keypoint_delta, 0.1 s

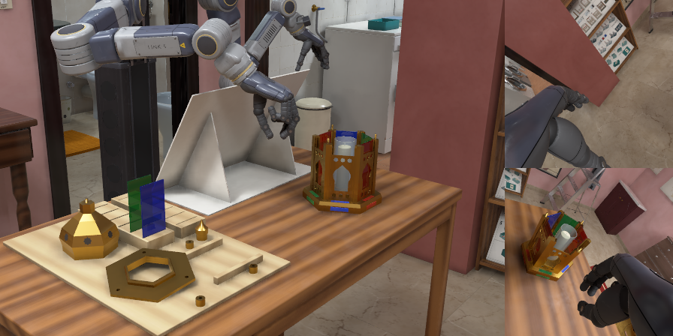R 54 362 1274, 9 100 -2, 100 -9 3, 13, tips 15 33 124, 24 61 125, 7 61 125, -10 40 66, -22 40 59. L 213 382 2181, 0 100 0, -88 0 -47, 96, tips 15 12 123, 21 -106 124, 4 -106 125, -13 -107 122, -28 -104 102. Base. Camera 553, 0 33 94, 100 -1 0

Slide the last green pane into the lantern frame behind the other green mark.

R442506469495499504503499495t500500500i500499500r500500500l500500500 L500500500 B500500500
